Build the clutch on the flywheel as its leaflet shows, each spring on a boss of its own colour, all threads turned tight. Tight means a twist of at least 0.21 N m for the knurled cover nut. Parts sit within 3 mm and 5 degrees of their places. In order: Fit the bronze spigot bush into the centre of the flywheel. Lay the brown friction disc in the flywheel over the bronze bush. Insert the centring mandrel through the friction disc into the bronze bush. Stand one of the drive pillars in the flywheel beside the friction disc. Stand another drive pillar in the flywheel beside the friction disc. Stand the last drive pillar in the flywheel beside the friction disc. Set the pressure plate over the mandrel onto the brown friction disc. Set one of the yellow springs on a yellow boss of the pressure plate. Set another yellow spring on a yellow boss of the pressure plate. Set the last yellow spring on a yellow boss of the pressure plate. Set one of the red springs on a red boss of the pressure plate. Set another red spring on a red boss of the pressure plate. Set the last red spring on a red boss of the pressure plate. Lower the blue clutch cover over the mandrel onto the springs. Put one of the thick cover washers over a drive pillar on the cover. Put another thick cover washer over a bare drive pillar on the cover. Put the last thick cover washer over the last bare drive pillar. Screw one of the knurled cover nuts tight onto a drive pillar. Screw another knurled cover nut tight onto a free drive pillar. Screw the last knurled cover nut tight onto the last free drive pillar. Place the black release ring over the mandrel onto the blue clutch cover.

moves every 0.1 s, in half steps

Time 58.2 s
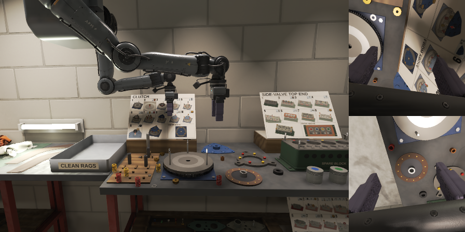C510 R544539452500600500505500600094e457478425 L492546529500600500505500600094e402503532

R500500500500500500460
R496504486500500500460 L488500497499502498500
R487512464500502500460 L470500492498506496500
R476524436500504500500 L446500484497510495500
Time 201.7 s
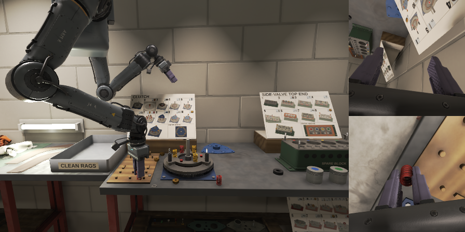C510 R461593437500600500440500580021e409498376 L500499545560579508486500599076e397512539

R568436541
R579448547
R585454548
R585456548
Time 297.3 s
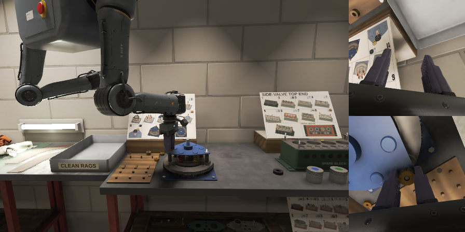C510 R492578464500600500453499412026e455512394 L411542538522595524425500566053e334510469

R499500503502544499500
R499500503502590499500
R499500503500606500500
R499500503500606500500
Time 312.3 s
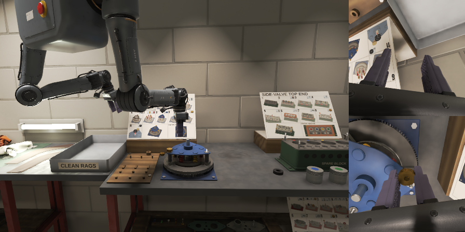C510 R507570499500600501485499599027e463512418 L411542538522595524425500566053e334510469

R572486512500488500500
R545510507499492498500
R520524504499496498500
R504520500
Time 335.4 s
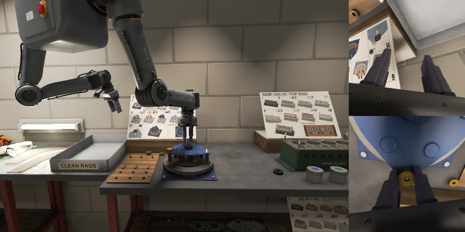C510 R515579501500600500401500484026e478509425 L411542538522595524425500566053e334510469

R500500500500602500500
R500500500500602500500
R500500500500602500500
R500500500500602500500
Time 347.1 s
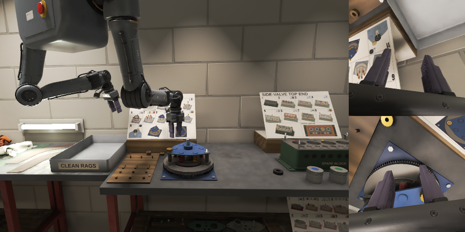C510 R498575508500600499570501571043e464510428 L411542538522595524425500566053e334510469

R476508511502434499500
R476508509501436502500
R476506509501436502500
R476506511500434500500
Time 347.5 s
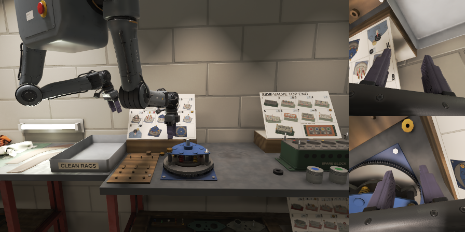C510 R493576510500600500526500597043e463511427 L411542538522595524425500566053e334510469

R476508511500434500500
R478508510500434500500
R476508509500434500500
R476508509500434500500
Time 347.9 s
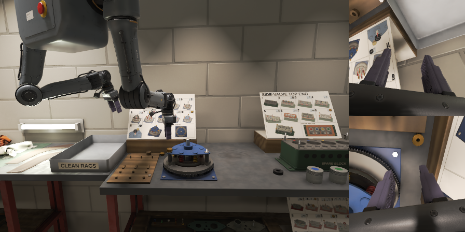C510 R487578512500600500475500597043e463511426 L411542538522595524425500566053e334510469

R476508511501434502500
R478506510501436502500
R476506511500436500500
R476508511500434500500
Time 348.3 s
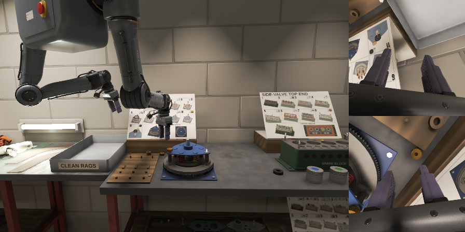C510 R482580515500600500431500572043e463511427 L411542538522595524425500566053e334510469

R476514511501436502500
R479534508501446502500
R483554506500458500500
R493564503500476500500
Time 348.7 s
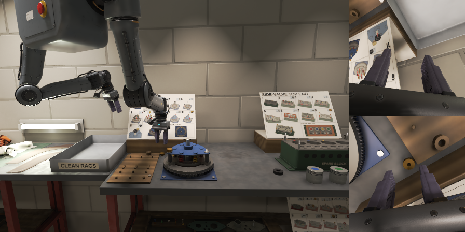C510 R478589516500600500409500541043e465510430 L411542538522595524425500566053e334510469

R496566502500490500500
R498556501
R498542501
R500522500
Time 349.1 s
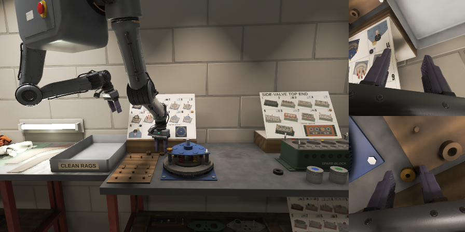C510 R478600517500600499408500539043e467508435 L411542538522595524425500566053e334510469

hold
hold
hold
hold
R501514502
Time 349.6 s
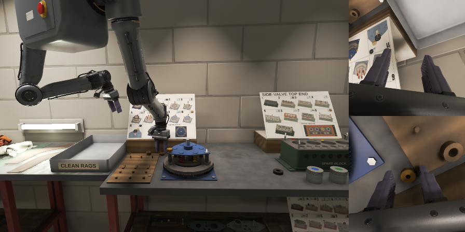C510 R478601516500600500408500539043e467508435 L411542538522595524425500566053e334510469

R500526504502500499460
R500518504502500499460
R500508500500500500460
hold
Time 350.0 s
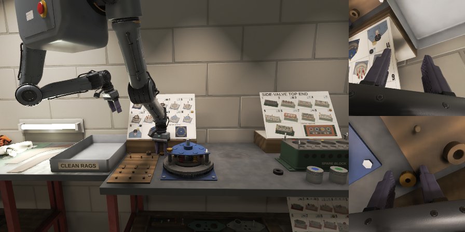C510 R478604517500600500408500539037e468507437 L411542538522595524425500566053e334510469

hold
R498498501500500500470
hold
R500500500
hold
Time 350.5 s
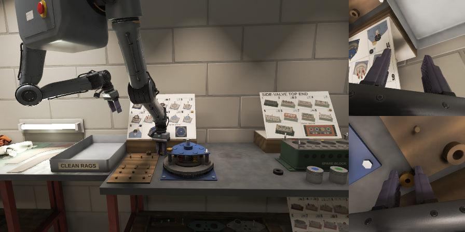C510 R478604517500600500408500539027e468507437 L411542538522595524425500566053e334510469

hold
R500476500e507504486
R500450500
R508428494500502500500
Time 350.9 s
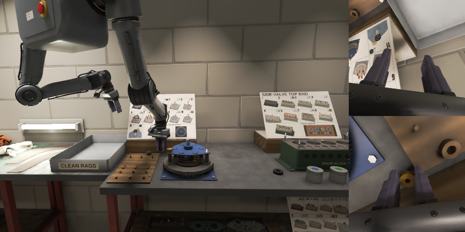C510 R478597517500600500408500539027e468508434 L411542538522595524425500566053e334510469

R514414487500508500500
R529420468500522500500
R548432451498534501500
R562444440498540501500
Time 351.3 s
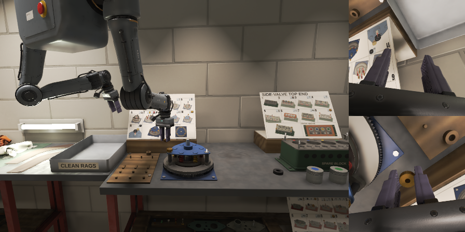C510 R486579509500600500417500556027e465511424 L411542538522595524425500566053e335510469

R567454435500544500500
R568460433500546500500
R568460433498548501500
R567460435497546499500
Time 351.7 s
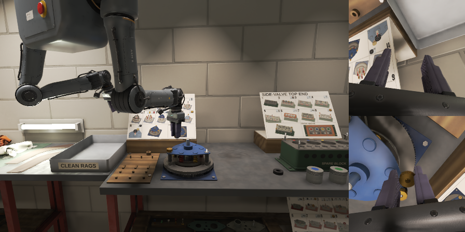C510 R501570494499600501442499581027e460513414 L411542538522595524425500566053e335510469

R567460435499546498500
R568460433500546500500
R568460433500546500500
R567458435500546500500
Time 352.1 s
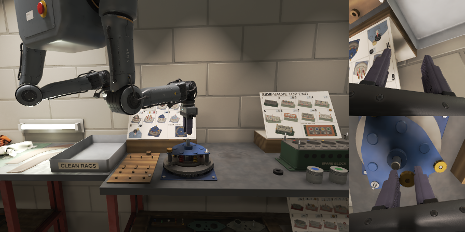C510 R516561479500600501474499597027e458513410 L411542538522595524425500566053e335510469

R567460435498544501500
R567466435497544499500
R564476439499544498500
R548508453500534500500
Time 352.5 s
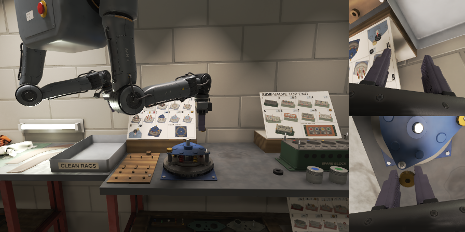C510 R530555465500600501507499600027e460513409 L411542538522595524425500566053e335510469

R530540470500520500500
R514558487499510498500
R505564496
R502554499
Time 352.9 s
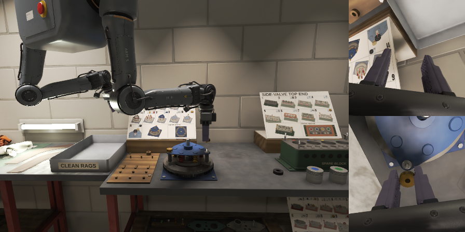C510 R533568462500600500514500599027e460513409 L411542538522595524425500566053e334510469

R500538500
R498520501
hold
hold
hold
